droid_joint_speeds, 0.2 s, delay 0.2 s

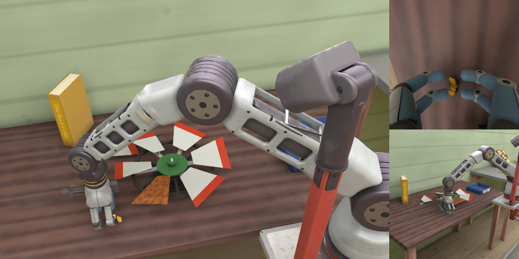R joints -65 55 77 0 48 66, 576 617 18, 0 1 -100, 100 -1 0, 25, tips 18 -22 129, 18 19 128, -18 19 128, -18 -18 128. Torso joints 372. Base. Camera -147 470 884, 77 -13 -63, -20 -98 -4

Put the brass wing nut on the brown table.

[0.00, 0.02, 0.01, 0.00, -0.03, 0.00, 0.77, 0.000, 0.000, 0.000, 0.000, 0.000, 0.000, 0.000, 0.000, 0.000, 0.000, 0.000, 0.000, 0.000, 0.000, 0.000, 0.00]
